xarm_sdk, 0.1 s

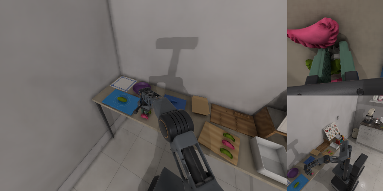R 428 475 22, 0 0 -100, -8 100 0, 16. Base. Head 33 44. Camera 9 212 669, 60 39 -69, 55 -84 0
arm.set_servo_cartesian([428.5, 475.4, 22.3, -179.8, -0.3, -175.2])
arm.set_gripper_position(148)
base.move(0.0, 0.0, 0.0)
head.move(33.2, 43.9)

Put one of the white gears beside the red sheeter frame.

arm.set_servo_cartesian([426.1, 481.1, 22.1, -179.8, -0.3, -175.2])
arm.set_gripper_position(0)
